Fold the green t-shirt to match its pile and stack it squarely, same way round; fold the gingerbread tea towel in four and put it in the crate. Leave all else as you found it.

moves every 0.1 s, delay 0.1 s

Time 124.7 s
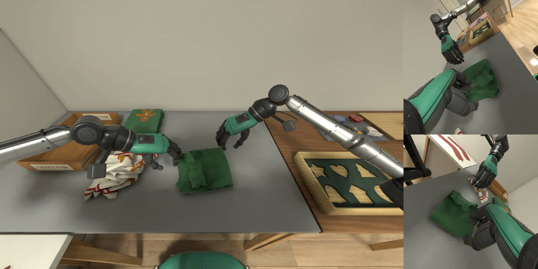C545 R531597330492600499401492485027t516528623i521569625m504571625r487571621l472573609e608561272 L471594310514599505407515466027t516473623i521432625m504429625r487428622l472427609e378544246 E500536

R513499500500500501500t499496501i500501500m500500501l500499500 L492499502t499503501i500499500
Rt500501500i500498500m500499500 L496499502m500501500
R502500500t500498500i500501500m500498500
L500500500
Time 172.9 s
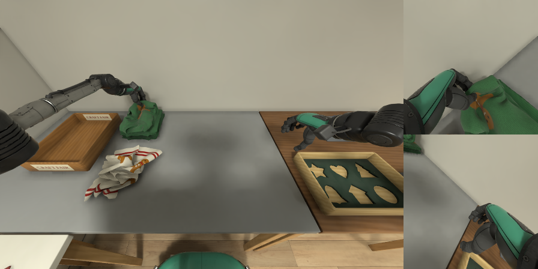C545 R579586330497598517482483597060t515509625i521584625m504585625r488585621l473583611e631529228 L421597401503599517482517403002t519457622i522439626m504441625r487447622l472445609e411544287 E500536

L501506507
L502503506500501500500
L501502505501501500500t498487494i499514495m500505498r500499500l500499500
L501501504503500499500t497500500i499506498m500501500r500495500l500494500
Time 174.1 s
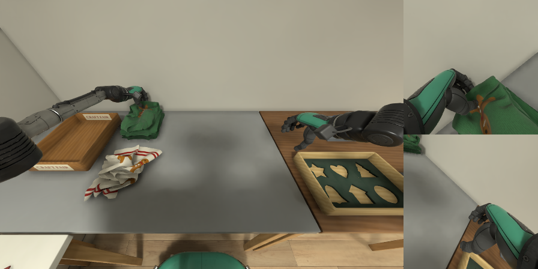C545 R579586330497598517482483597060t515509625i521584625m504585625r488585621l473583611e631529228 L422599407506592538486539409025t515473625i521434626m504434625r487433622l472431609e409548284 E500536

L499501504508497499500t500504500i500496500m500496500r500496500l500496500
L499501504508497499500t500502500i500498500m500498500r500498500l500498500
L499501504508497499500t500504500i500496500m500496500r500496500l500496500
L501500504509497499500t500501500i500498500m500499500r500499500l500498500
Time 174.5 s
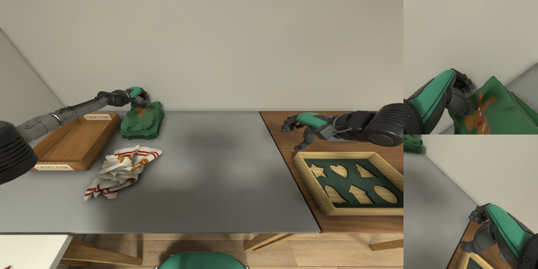C545 R579586330497598517482483597060t515509625i521584625m504585625r488585621l473583611e631529228 L421599409505587549490549414032t515477624i521430625m504430626r487429622l472427609e408549283 E500536

L502500504508497498500t500503500i500497500m500497500r501497500l500497500
L499500503506497499500
L499500503505498500500t500504500i500497500m500496500r500496500l500496500
L499500502504498500500
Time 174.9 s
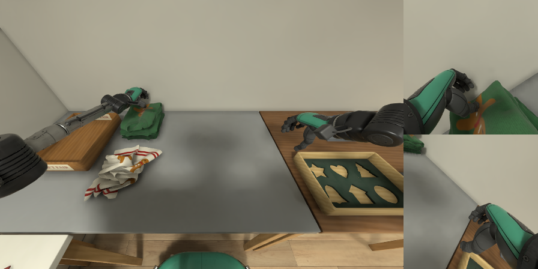C545 R579586330497598517482483597060t515509625i521584625m504585625r488585621l473583611e631529228 L422599411505582557493557418038t515480624i521427626m504426626r488426622l472424609e408556282 E500536

Li500498500
hold
hold
hold
L500496499499500500500
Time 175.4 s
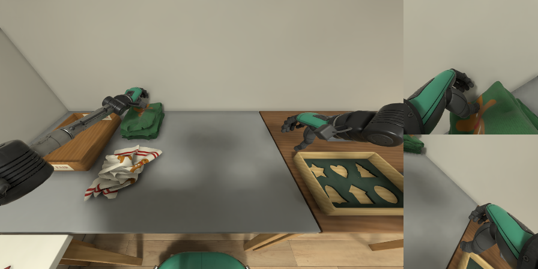C545 R579586330497598517482483597060t515509625i521584625m504585625r488585621l473583611e631529228 L422599411504581559494559419042t515481624i521425626m504425626r487424622l472422609e409559281 E500536

L500492498498500500500
L499486496498500500500
L499482495497500500500e489483498
L499482494496501500500e488480498
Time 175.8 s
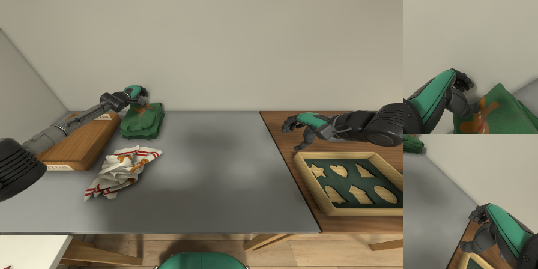C545 R579586330497598517482483597060t515509625i521584625m504585625r488585621l473583611e631529228 L422594410504583556494556418042t515481624i521425626m504425626r487424622l472422609e406555280 E500536

L499482493495501500500e489482498
L498486490495501501500e488486495
L496486489495501501500
L492487485494502501500
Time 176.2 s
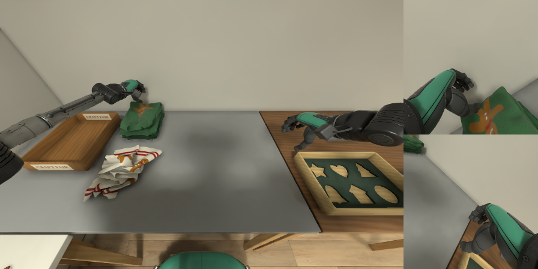C545 R579586330497598517482483597060t515509625i521584625m504585625r488585621l473583611e631529228 L420588406504586551493551414042t515482624i521425626m504424626r487424622l472422609e401548279 E500536

L490487481493503501500
L488487478493504501500
L486488476492505501500
L485488475492506501500
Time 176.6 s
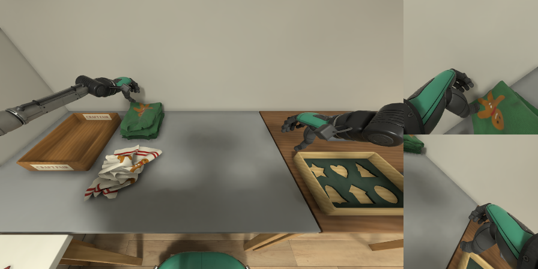C545 R579586330497598517482483597060t515509625i521584625m504585625r488585621l473583611e631529228 L415583397505591541488542410042t515482624i521425626m504424626r487424622l472422609e394543273 E500536

L485489475492506501500
L485489476493505501500
L485490477493505501500
L487492480494505501500
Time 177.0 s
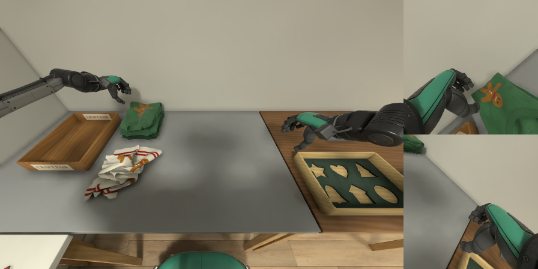C545 R579586330497598517482483597060t515509625i521584625m504585625r488585621l473583611e631529228 L409579386506595531481532407042t515482624i521425626m504424626r487424622l472422609e388540266 E500536

L489494483495504501500
L492496488496503500500
L494496492497502500500
hold
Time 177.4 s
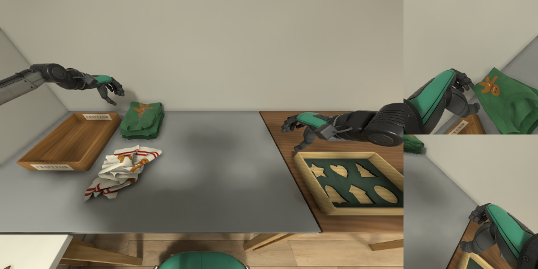C545 R579586330497598517482483597060t515509625i521584625m504585625r488585621l473583611e631529228 L406577381507596526476526407042t515482624i521425626m504424626r487424622l472422609e386539263 E500536

hold
hold
L502501501499499500500t500502500i500498500m500498500r500498500l500498500
L505502501e502497504
L509504502498498501500t500507500i500493500m500493500r500493500l500493500e503495505
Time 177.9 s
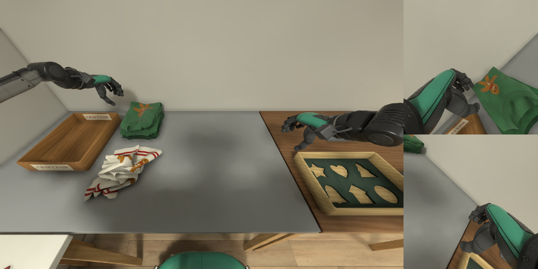C545 R579586330497598517482483597060t515509625i521584625m504585625r488585621l473583611e631529228 L406577381506597524477525406044t515482624i521424626m504423626r487423622l472421609e386539263 E500536

L512505504496496501500t500502500i500498500m500499500r500498500l500499500
L516508505495495501500t500506500i500494500m500495500r500495500l500495500
L519508506495494501500t500502500i500499500m500499500r500499500l500499500
L521510506494494501500t501507500i500493500m500493500r500493500l500493499
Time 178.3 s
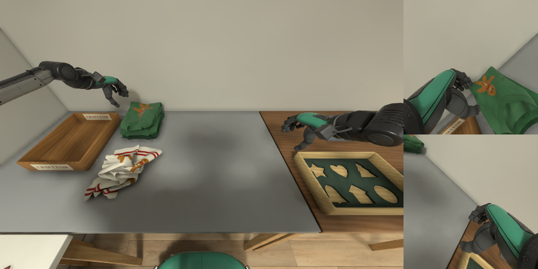C545 R579586330497598517482483597060t515509625i521584625m504585625r488585621l473583611e631529228 L411580382504598520482520404054t514488625i521418626m504419626r487418622l472415610e389538268 E500536

L522510506493494501500t501502500i500498500m500498500r500498500l501499500
L522511506493493501500t500507500i500494500m500493500r500494500l501498500
L523513507494493501500t500503500i500498500m500497500r500498500l500498500
L522514507494494501500t500507500i500493500m500493500r500493500l500494498
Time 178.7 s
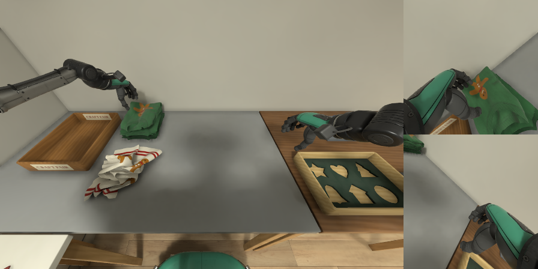C545 R579586330497598517482483597060t515509625i521584625m504585625r488585621l473583611e631529228 L420585385502599510491510401065t515493625i521413626m504413626r487412622l473412609e396538275 E500536

L521514506494495501500t500503500i500497500m500497500r500497500l500496499
L518513504495495501500t500508500i500493500m500493500r500492500l500493497
L515513504496496501500t500504500i500497500m500497500r500496500l500496498
L511512503497497501500t500508500i500492500m501492500r500492500l500493497
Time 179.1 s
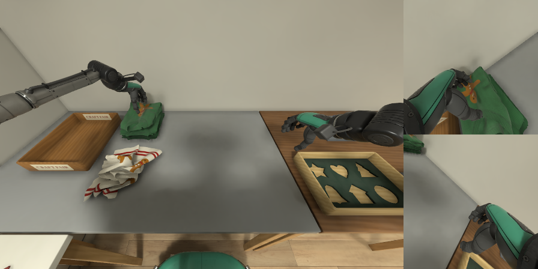C545 R579586330497598517482483597060t515509625i521584625m504585625r488585621l473583611e631529228 L429590387500600502499502400079t515500625i521406626m503406626r487405622l472405607e402539281 E500536

L508512502498498500500t500510499i500492500m501489500r501491500l499492496
L505512501t500509498i500492498m500489499l499492496
L503512500i500495498r500494500
L501512500
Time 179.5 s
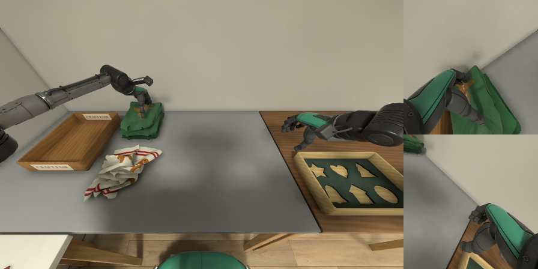C545 R579586330497598517482483597060t515509625i521584625m504585625r488585621l473583611e631529228 L432596388500600500501500400096t515511623i521399626m504395625r488396622l472397603e405541283 E500536

L501512500e501501500
L501511500
L501510500
L502510499
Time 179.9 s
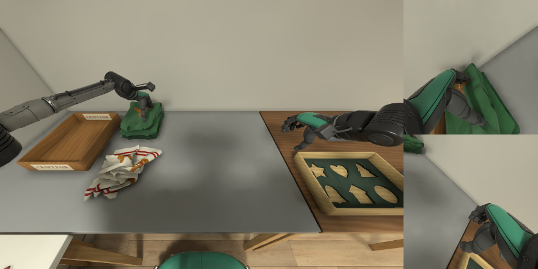C545 R579586330497598517482483597060t515509625i521584625m504585625r488585621l473583611e631529228 L432601388500600500501500400096t515512623i521399626m504393625r487393622l471395602e406542283 E500536

L502510499
L502509500
L502508500
L503508500
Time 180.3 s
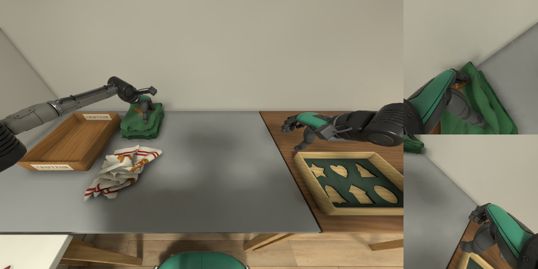C545 R579586330497598517482483597060t515509625i521584625m504585625r488585621l473583611e631529228 L433604388500600500501500400096t515512623i521399626m504394625r487393622l471395602e406543284 E500536

L503508499i500495498
L503507499i500494498m501500501
L503507499i500493498
L505506499i501494498
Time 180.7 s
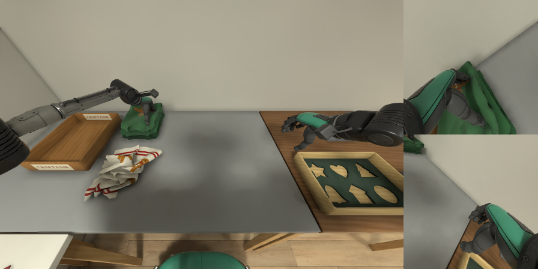C545 R579586330497598517482483597060t515509625i521584625m504585625r488585621l473583611e631529228 L434606388500600501501501400096t515512623i521396625m503393625r487393622l471395602e407544284 E500536

L506506499
L507506499t501500500m502502501
L508506498r500500499
L509506498t502500500i501501500
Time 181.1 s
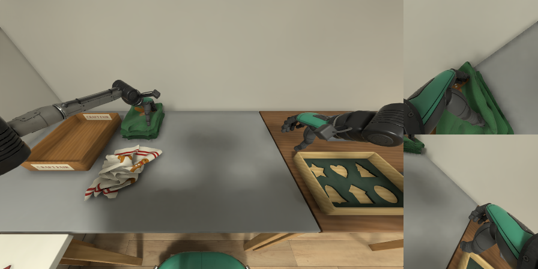C545 R579586330497598517482483597060t515509625i521584625m504585625r488585621l473583611e631529228 L436606388500600502502502400096t514512623i521391623m503392625r487393622l471395602e407544284 E500536

L510506498
L509505498i501502501m502503501r501500500
L508505498t501499500
L506505498t501498500i500503501m502504501
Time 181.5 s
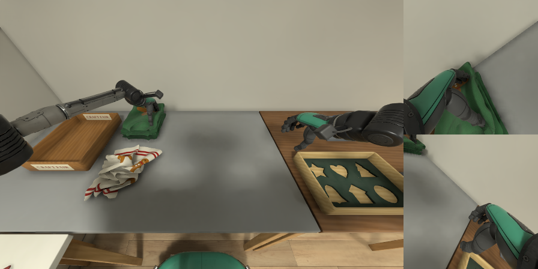C545 R579586330497598517482483597060t515509625i521584625m504585625r488585621l473583611e631529228 L438606388500600502502502400096t515512623i521392623m503392625r488393621l471395602e408544285 E500536

L505505498t501498500i500503501r500501501
Lt501497500m502504501
Lt501497501
Li500503501m502504501
Lt500498501m502505501
hold
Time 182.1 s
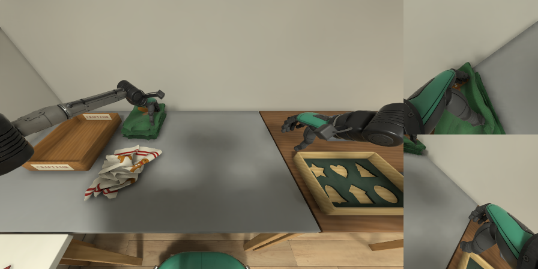C545 R579586330497598517482483597060t515509625i521584625m504585625r488585621l473583611e631529228 L439606388500600502502502400096t516509623i521394624m504393625r488393622l471395602e408544285 E500536

Lt500499500r500501500
Li500503501
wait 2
Lt500499500m502505502
Li500503501
Li500504501
L502506498
Li500504501
hold
Li500504501m502505501
Li500505501
hold
Lt499499500i500505501
Lr499501501
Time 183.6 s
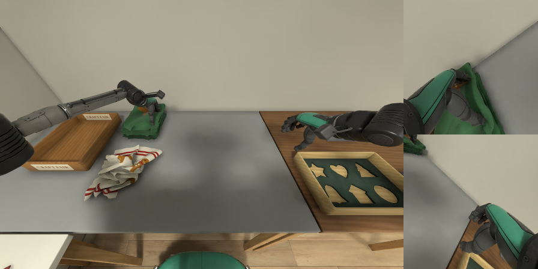C545 R579586330497598517482483597060t515509625i521584625m504585625r488585621l473583611e631529228 L440606388500600502501502400096t515508623i521401626m504394626r487393622l471395602e408544285 E500536

Li500505501m502504500
hold
Li500505501
Li500505502
Lt501500500i500506501m502503501
Li500506501r501500499
hold
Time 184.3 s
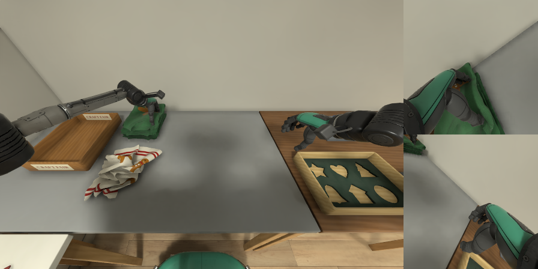C545 R579586330497598517482483597060t515509625i521584625m504585625r488585621l473583611e631529228 L440606388500600502501502400094t515508623i521403626m505394625r487393622l471395602e408544285 E500536

Li501504501
hold
Lm501502501
hold
L501504498i500503500
L501501498
L501495498r499500501
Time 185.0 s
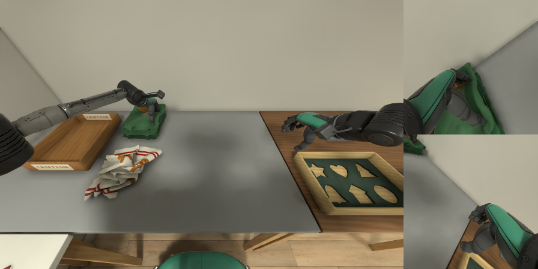C545 R579586330497598517482483597060t515509625i521584625m504585625r488585621l473583611e631529228 L440606388500600502501502400094t515508623i521404626m505394625r488393621l471395602e408544285 E500536

L500489498t500501501i500503501
L500484499t500503501m500501501
L499481499t500503500i500496499
L499481499i500490498m499498500r501500500
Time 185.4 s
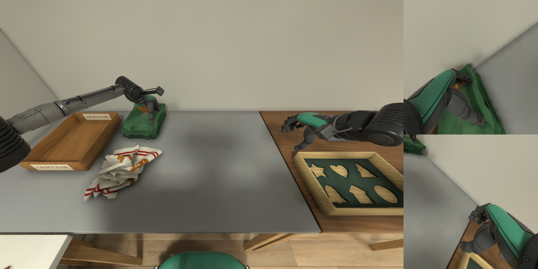C545 R579586330497598517482483597060t515509625i521584625m504585625r488585621l473583611e631529228 L440601387500600500501500400095t515511623i521406627m505396626r487393622l471395602e407542284 E500536

L498483499i500489498m499498499e498490500
L496486500i500493498
L493489501
L488491501
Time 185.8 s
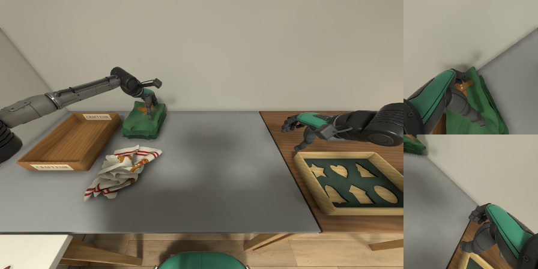C545 R579586330497598517482483597060t515509625i521584625m504585625r488585621l473583611e631529228 L439595387500600500501500400096t516512623i521397625m504394626r488393622l471395602e406539284 E500536

L483491501
L478491501501500500500
L475492501
L472493501501500500500
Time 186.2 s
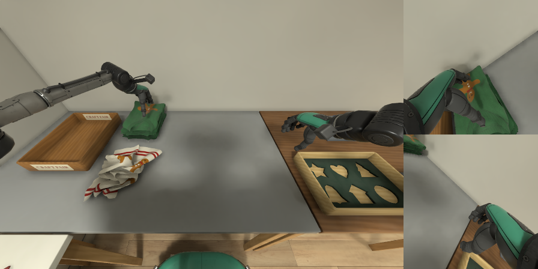C545 R579586330497598517482483597060t515509625i521584625m504585625r488585621l473583611e631529228 L431591387500600501501501400096t515512623i521397625m504394625r488393622l471395602e403538282 E500536

L471493501501500500500
L471493502501500500500
L472494502501500500500
L474495501501500500500
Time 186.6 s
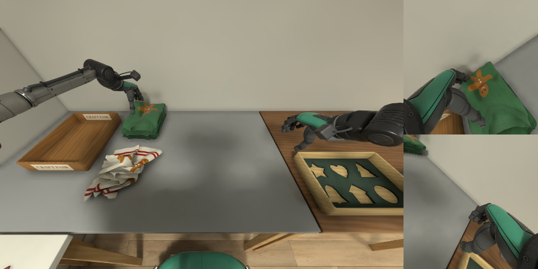C545 R579586330497598517482483597060t515509625i521584625m504585625r488585621l473583611e631529228 L419588388500600502501502400096t515512623i521397625m504394625r488393622l471395602e400538280 E500536

L477495501e496496496
L483497501501500500500
L488497501
L494499500
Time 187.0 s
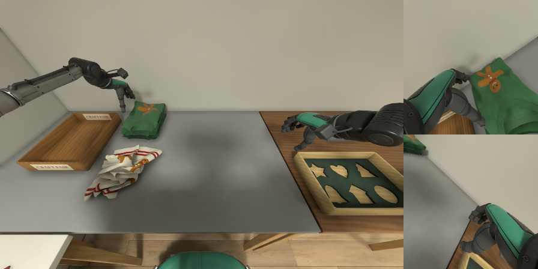C545 R579586330497598517482483597060t515509625i521584625m504585625r488585621l473583611e631529228 L410587388500600503501503400096t515512623i521397625m504394625r488393622l471395602e399537279 E500536

L497499500
L499500500
hold
Lt500496501i500499500r500501500l500501500
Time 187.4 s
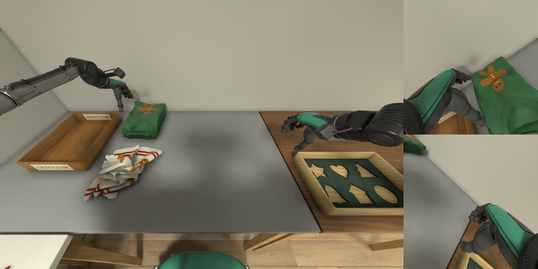C545 R579586330497598517482483597060t515509625i521584625m504585625r488585621l473583611e631529228 L409587388500600503501503400096t515512623i521397625m504394625r488393622l471395602e399537278 E500536

L500500500501500500500r500505500l501503502
L500500502502500500500t500490503i500503501m500502500r500507500l501505503
L500501504504500500500t500497501i500502501m500503500r500501500l500501501
L501501506506500500500t500497500i500505500m500505500r500503500l500502501
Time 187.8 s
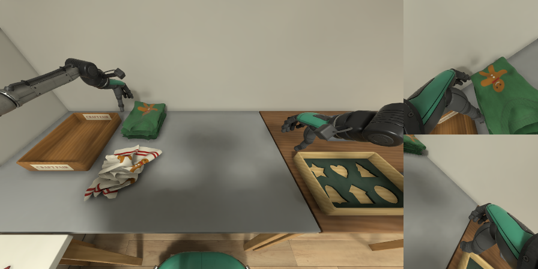C545 R579586330497598517482483597060t515509625i521584625m504585625r488585621l473583611e631529228 L409587389500600506501506400092t515504625i521399626m504395625r488399622l472399604e399538278 E500536

L501501507508500500500i500509500m500509500r500504500l500503502
L501501509510500500500t500498499m500511500r500510499
L500503511511499500500t499493500i500505498m500512500r499510500l500507503
L500504512512499500500t499495500i500505499m500505500r499504500
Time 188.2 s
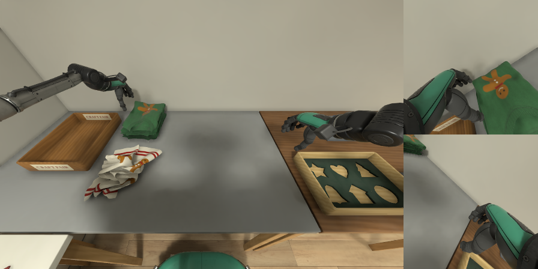C545 R579586330497598517482483597060t515509625i521584625m504585625r488585621l473583611e631529228 L410588393500598519501519402078t515501624i521409626m504408625r488407622l473405607e397540277 E500536

L500504513513500500500t500492500i500508500m500505500r500505500l500506502
L499504514514500500500t500490500i500505500m500506500r500505500l500506501
L500504514514499500500t500489500i500504500m500511500r500510500l500503500
L500504514514499500500t500491500i500505500m500505500r500505500l499501499
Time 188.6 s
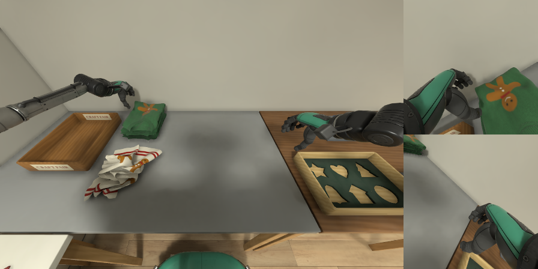C545 R579586330497598517482483597060t515509625i521584625m504585625r488585621l473583611e631529228 L409589400499593538501538407059t515490625i521416626m504416626r487415622l474417611e397543276 E500536

L500505513513500500500t500490500i500510500m500505500r500508500l499504498
L500506512512500500500t500497500i500505500m500506500
L501505511510500500500t500494500i500507500m500511500r500510500l499504498
L500505510509500500500i500506500m500506500r500506500l499506499
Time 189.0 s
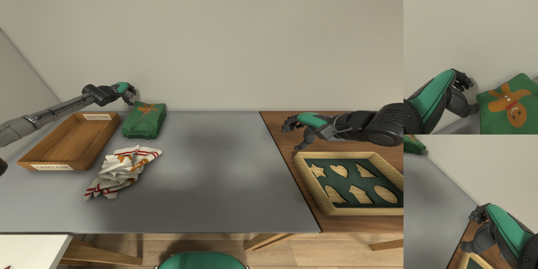C545 R579586330497598517482483597060t515509625i521584625m504585625r488585621l473583611e631529228 L410591405499585552501552415043t515482625i521424626m504425626r487423622l473422609e399549277 E500536

L499505508507499500500t500491500i500511500m500508500r500509500l500512500
L500505505505499500500t500491500i500506500l500506500
L499505504t500495500i500506500m500506500r500506500l500505500
L499507502i500502500m500502500r500504500
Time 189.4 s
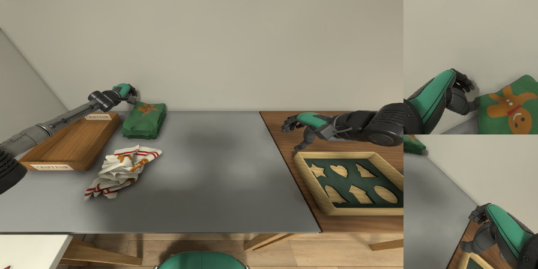C545 R579586330497598517482483597060t515509625i521584625m504585625r488585621l473583611e631529228 L410593408499581558501558419025t515473625i521434626m504433626r487433622l472431609e402554278 E500536

L499508502t500493498i500506499m500503499
L498510501t500498500i500501500m500502500
L497511501t500494498i500504499m500502499r500506500l501506500
L497513501t500502500i500498500m500501500r500500499l501501500
